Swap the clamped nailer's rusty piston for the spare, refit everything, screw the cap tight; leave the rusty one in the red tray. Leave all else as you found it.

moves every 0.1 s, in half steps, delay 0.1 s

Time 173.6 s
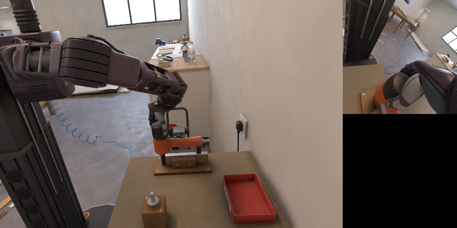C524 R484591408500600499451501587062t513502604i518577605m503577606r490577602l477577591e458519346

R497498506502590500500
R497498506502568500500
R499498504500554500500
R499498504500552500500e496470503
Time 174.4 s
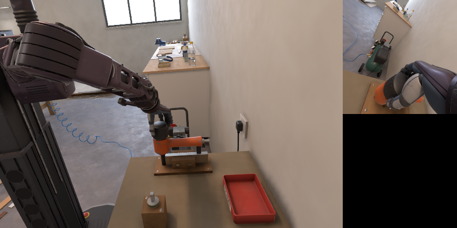C524 R483591410499600500547501588062t513502604i518577605m503577606r490577602l477577591e450514337

R504500501500584498500
R504498503500602498500
R504498503500614498500
R503498506500614500500e566504572
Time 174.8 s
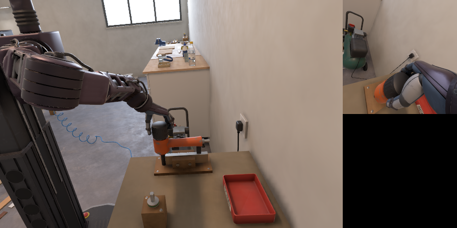C524 R484591410499600500588501548062t513502604i518577605m503577606r490577602l477577591e449525336

R501500508500600500500
R503500504498582498500
R502500498498570498500e560380621
R503496494496576501500e545392625
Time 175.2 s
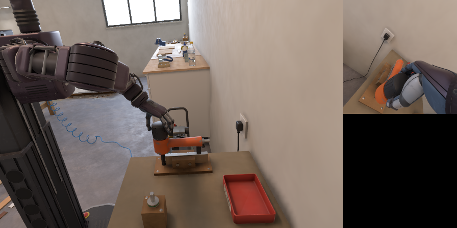C524 R484591411499600501598501482062t513502604i518577605m503577606r490577602l477577591e463519353

R501496494496594503500e531420627
R501498496496610503500e520432633
R502498498498616500500e508446622
R502496500498598498500e501464587
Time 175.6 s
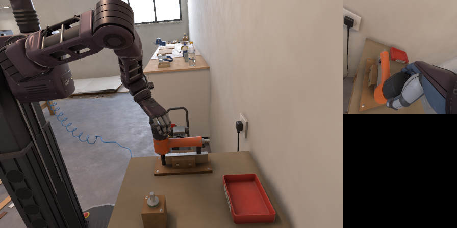C524 R485591410499600501570501428062t513502604i518577605m503577606r490577602l477577591e470502378

R500496500498558500500
hold
hold
hold
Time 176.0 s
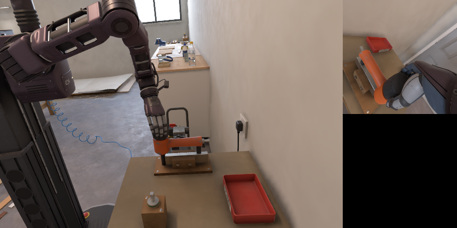C524 R485591409500600500532500405062t513502604i518577605m503577606r490577602l477577591e470498388

Rt500505500i500495500m500496500r500496500l500497501
Rt500506500i500494500m500495500l500495501
Rr500496500l500495501
Rt500505500i500495500m500495500r500496500l500497500
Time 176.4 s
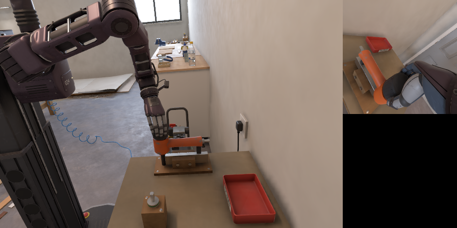C524 R485591409499600500532500405055t513505604i518573605m503574606r490575602l477574592e470498388

Rt499500500i500499500m500495499r500496500l500500499
Rm500495499r500495500l499502498
Rt500511500i500494500m500498500r500494500l499499498
Rt502525497i499488499m501496499
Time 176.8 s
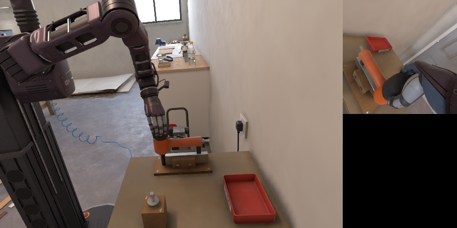C524 R485591409499600500532500405053t513505604i518571605m503571605r490570602l478569593e470498388

R498498502500498498500t503537492i499482498m501492499
R498496502500486498500t503535492m501491498
R498494500500468500500t502534491i499481497m500489498r500495499l500499500
R498492500500438500500e490476487
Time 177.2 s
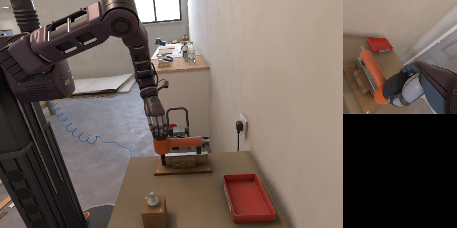C524 R485591410500600500535500406049t514509605i518570605m503571605r490566603l477567591e470497388

R498492500500408500500i499480497e488476471
R496492503500390500500t500534491e487492435
R496492503500386500500e485514399
R496492503500386498500e477528370
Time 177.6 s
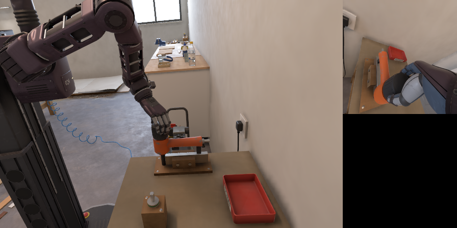C524 R485591410499600500579501439049t515509605i518570605m502571605r489565602l477566591e469495382

R494492501502386498500e461536358
R494494501502386498500e447536360
R494494501500386498500e437532373
R496492501500392498500t498534491r501496499
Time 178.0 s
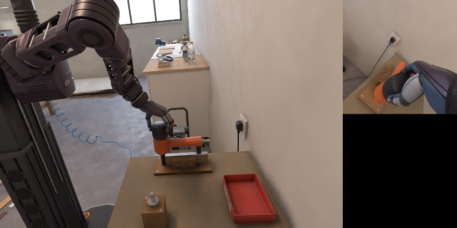C524 R484591410499600500599501512048t515509605i518570605m502571605r489565602l477566591e462501357

R496494499500398500500
R496494499502412500500
R496494501502434500500
R498494500502450498500
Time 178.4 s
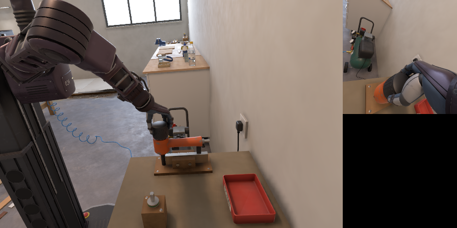C524 R484591410499600499568501573048t514509605i518570605m502571605r490565602l477566591e453505342

R498494500500456498500
R498494500500456500500e497502496
R500494500500456500500e497514492
R500494500502450500500
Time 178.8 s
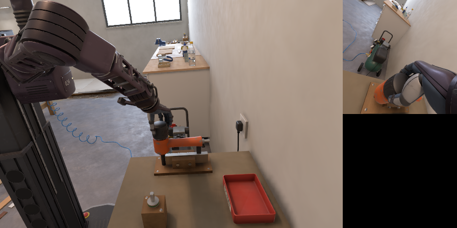C524 R483591409499600499541501591049t513509605i518570605m502571605r489566602l477566591e452505341

R500494500502444498500e491566477
R500494500502440500500e494568483
R500494498500430500500
R500494498500412500500
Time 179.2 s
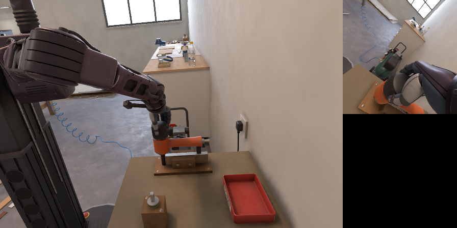C524 R483591409500600500506500600049t513509605i518570605m502571605r490566602l477566591e451516338

R500494500500394500500
R500494500502386500500e553512564
R500494500502386500500e554498576
R500494502500386500500
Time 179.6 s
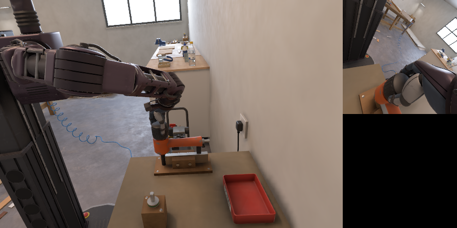C524 R484591408500600500442500582049t513509605i518570605m502571605r490566602l477566591e459522346

R500494502500386500500
R500494502500386500500e548420621
R500492502500388498500e538394636
R500492502498388498500e523414630
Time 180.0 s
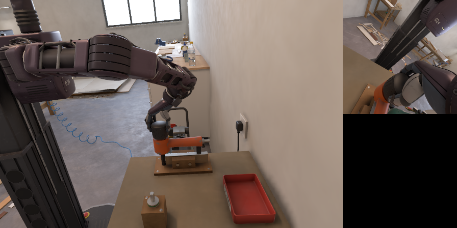C524 R484591408499600501401499517049t513509605i518569606m502571605r490565602l477566591e469516365

R500492502498386498500e510444606
R500492502498386500500e500458577
R500492502500404500500e498474549
R498494502500446500500e497484523
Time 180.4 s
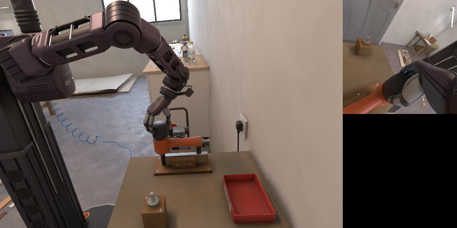C524 R485590408500600500418500443049t513509605i518570606m502571605r490565602l477566591e472503386

hold
hold
Rt498528494i499485498m502491499r500497500
Rt499511499i500494500m501497500r500499500
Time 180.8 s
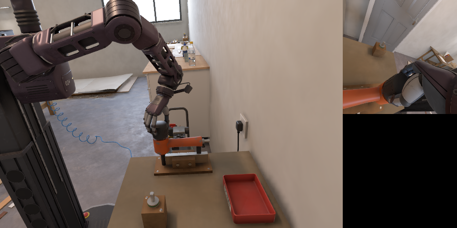C524 R485590409500600500434500425049t513509605i518570606m502571605r490565602l477566591e471501389

R496494501500502500500t500499500i500501500m500501500r500501500l500501500
R496494501500510500500t501497500i500503500m499503500r500503500l500503500
R496496501500546498500t501496500i500505500m499505500r500505500l500506500
R496500501500586500500t500491499i499509499m500508499r500510500l500509499
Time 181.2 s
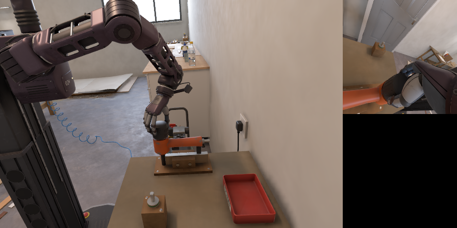C524 R485590408500600500432500427053t513506605i518571606m503572606r489567602l477567592e471501389

R496504501500610500500t500494500i499505500m501503500
R496504501500616500500t500498500i500501500l501504500e493538414
R494502501500616500500m501498500e485542399
R494500501500616500500t500502500i500499500e473548387
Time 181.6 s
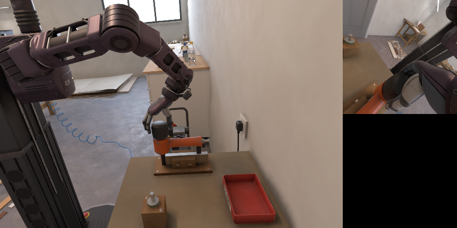C524 R485590408500600500401500485066t513499604i518578605m503578606r489576602l477576591e471507377

R492500503500614500500l500501500e460548384
R494498503500614500500l499502499e451548387
R494498503500616500500e442536395
R497498504500618500500
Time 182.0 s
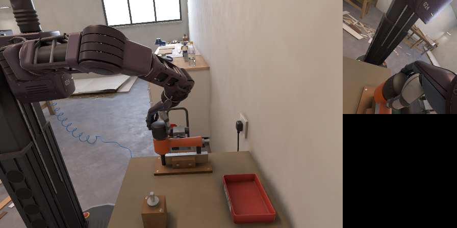C524 R484591409500600500420500560062t513501604i518577605m503577605r489577602l477577591e464516355

R497498504500616498500e439502421
R497498506500612498500
R497498506502590500500
R497498506502568500500t500501500
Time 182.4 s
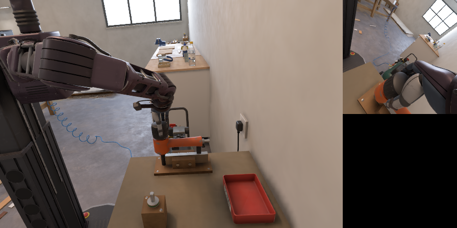C524 R484591409500600498488502599062t513501604i518577605m503576605r489577602l477576591e453517340

R499500504500554500500e496456503
R499500504500550500500e499460504
R497500504500552502500e493492495
R495500505500556502500e480536474
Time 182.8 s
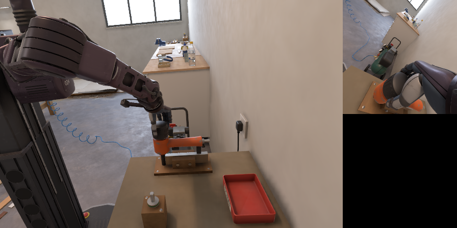C524 R484591409500600499530501595062t513502604i518577605m503576605r489577602l477576591e451510339

R500498502500560500500
R504498501500564498500
R504498503500580498500
R503498504500600498500
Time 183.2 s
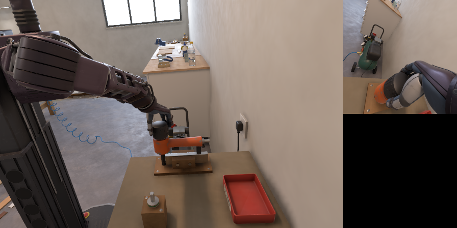C524 R483591409499600499565501576062t513502604i518577605m503576605r489577602l477576591e448518335

R504498503500612498500
R505500505500616498500e561518565
R501502508500608500500
R501500506500600500500e584400632
